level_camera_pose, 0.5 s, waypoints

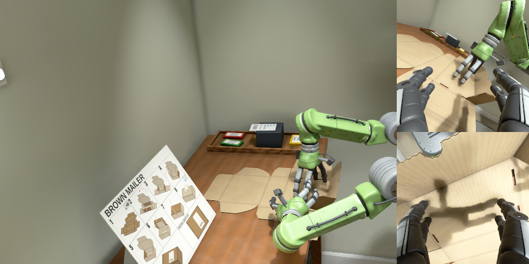R 308 835 1401, -1 100 0, -66 -1 -76, 126, tips 18 -74 147, 18 73 147, -18 73 147, -18 -74 146. L 221 771 1248, 23 11 97, 86 -48 -15, 114, tips 19 65 147, 18 -65 147, -18 -66 147, -18 65 147. Base. Camera 1638, -4 38 92, 99 12 0
R577709600499600500434499424126t500500500i500500500m500500500r500500500 L555693562523511597586452485114t500500500i500500500m500500500r500500500 B500500500

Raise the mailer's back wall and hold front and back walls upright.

R578713600500600500434500425126t500501500i500501500 L546688562525508597564424490126t500509499i500492499m500492499r500508499
